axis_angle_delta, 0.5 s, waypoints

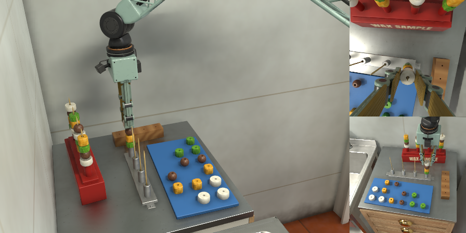R 597 753 1063, -1 0 -100, 100 0 -1, 36. Camera -581 931 1689, 85 -25 -47, -30 -95 -3

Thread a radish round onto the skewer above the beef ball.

position: 0.0 0.0 -1.0; rotation: 0.10 -0.49 0.87 0.3; gripper: 4.7
